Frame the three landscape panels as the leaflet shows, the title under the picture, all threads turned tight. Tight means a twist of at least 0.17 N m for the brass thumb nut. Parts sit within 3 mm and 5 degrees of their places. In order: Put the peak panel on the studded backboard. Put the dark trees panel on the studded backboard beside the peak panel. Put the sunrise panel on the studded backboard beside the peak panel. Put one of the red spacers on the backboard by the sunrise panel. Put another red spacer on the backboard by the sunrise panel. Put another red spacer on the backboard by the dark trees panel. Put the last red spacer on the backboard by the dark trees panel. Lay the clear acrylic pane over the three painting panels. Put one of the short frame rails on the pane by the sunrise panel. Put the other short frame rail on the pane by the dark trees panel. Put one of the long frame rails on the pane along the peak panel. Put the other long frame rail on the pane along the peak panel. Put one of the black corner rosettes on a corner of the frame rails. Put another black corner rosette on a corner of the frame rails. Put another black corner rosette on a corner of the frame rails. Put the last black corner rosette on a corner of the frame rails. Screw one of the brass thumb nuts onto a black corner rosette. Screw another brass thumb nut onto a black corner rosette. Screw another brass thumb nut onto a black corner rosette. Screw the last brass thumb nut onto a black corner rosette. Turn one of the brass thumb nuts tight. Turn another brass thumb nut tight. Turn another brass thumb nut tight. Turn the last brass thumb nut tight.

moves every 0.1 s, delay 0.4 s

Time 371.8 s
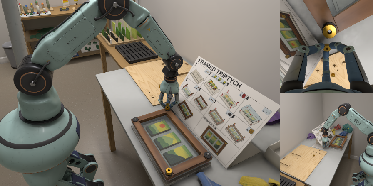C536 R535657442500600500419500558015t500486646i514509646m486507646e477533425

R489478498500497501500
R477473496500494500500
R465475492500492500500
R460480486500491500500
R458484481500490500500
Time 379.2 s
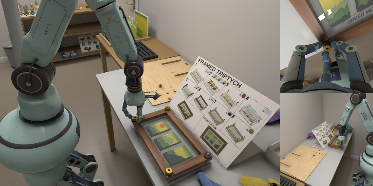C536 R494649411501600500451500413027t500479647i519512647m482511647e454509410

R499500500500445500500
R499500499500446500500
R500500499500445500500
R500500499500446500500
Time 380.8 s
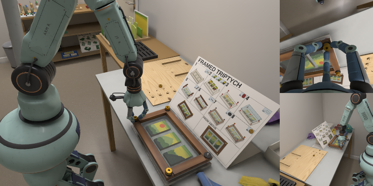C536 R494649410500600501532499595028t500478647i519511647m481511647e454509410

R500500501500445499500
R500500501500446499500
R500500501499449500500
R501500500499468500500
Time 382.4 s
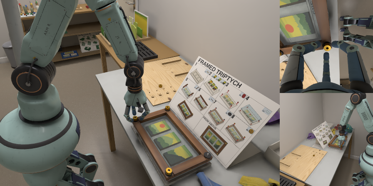C536 R494649411500600501403500526036t500474647i522513647m478513647e454509410

R504502499
R502500499
R501500500
hold
R500500500
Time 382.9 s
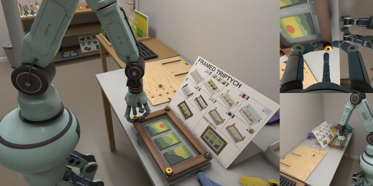C536 R495650410500600501403500526038t500473647i523514647m477513647e455510410

hold
hold
hold
Ri494496501m506497501
hold
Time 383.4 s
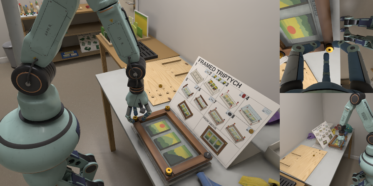C536 R496650410500600501403500526038t500473647i523514647m477513647e456510409

Ri494496501m506496501
Ri492495499m508495500
Ri492496499m508495499
Ri490495498m510495498
Ri489495496m512495496
hold
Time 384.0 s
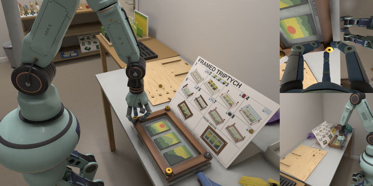C536 R496650410500600501403500526030t500473647i518510648m482511648e456510409

hold
R501496500i489496496
R501491500
R501490500
R501492500
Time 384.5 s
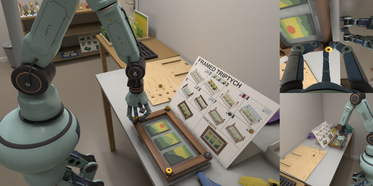C536 R496649410500600501403500526025t500473647i516508649m484508649e456510409

R500495500
R500497500
hold
hold
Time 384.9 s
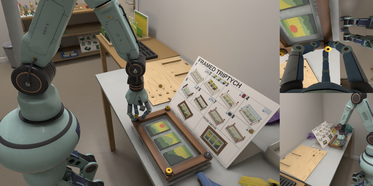C536 R496646410500600501404500526025t500473647i516506649m484506649e453509409

hold
R505498512500501500500
R510497526
R515497539500502500500
R518498548500503500500
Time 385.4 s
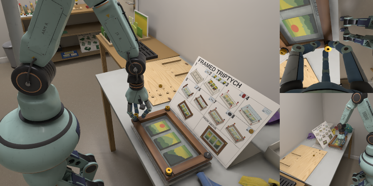C536 R496645410500600501403500526024t500473647i516506649m484506649e452508409

R519499551500503500500
R519499551500504500500
R519499551501504500500
R520499552501503500500
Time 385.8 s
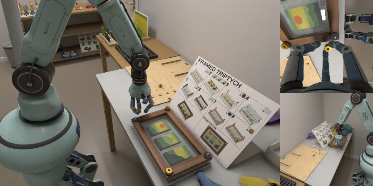C536 R500644420500600501404500528024t500473647i516506649m484506649e453509413

R520500551501503500500
R520501551501503500500
R520501552501503499500
R519500551500504499500
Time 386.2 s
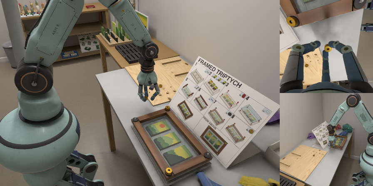C536 R508644443500600500406500533024t500473647i516506649m484506649e457514423

R519500551500504500500
R519501550501503500500
R519502550501503499500
R520502551501503499500
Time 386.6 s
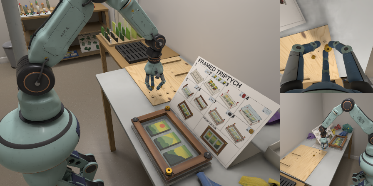C536 R517644466500600500407500538024t500473647i516506649m484506649e463522433

R519503549501503500500
R517503543501503500500
R512503532
R508503521500501498500
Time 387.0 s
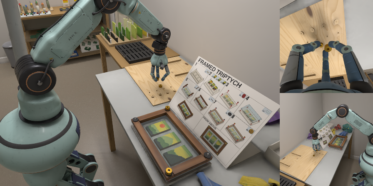C536 R526644488500600500410500543024t500473647i516506649m484506649e468534445

R503504511497501492500
R499506505493500485500
R497505503491500481500
R496505502490500481500
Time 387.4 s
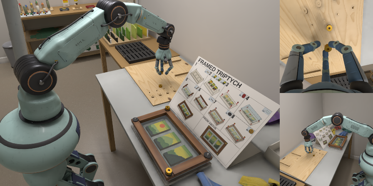C536 R533645507499600500411499546024t500473647i516506649m484506649e472550454

R496505502490500482500
R496506502491500482500
R496507502491500481500
R496507502490500481500
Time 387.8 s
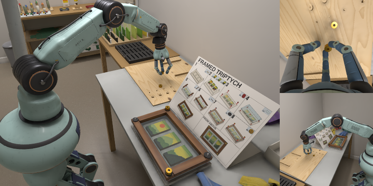C536 R533647510518598491413520546024t500473647i516506649m484506649e468549459

R496507502490500481500
R497507502490500482500
R497507502490500482500
R497508502491500481500
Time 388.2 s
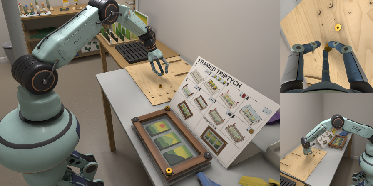C536 R533650510543587478423549541024t500473647i516506649m484506649e461549465

R496509502491500481500
R496509502490500481500
R497509502490500481500
R497510501491500483500
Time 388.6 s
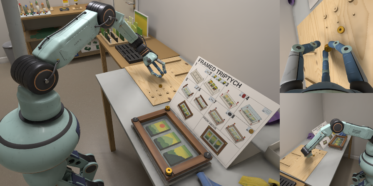C536 R532652510565568466440573532024t500473647i516506649m484506649e456557473

R499512500494500489500
R500514500
R500510500
hold
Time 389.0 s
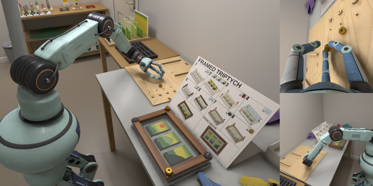C536 R531655511581541458464591520024t500473647i516506649m484506649e453571480

R500501499
hold
hold
hold
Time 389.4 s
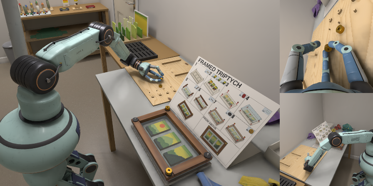C536 R531660511584531456473595515024t500473647i516506649m484506649e452580482

Ri508504500m492504500
Ri506504499m494504499
Ri506504499m494504499
Ri504503500m496503500
Ri501502499m499502499
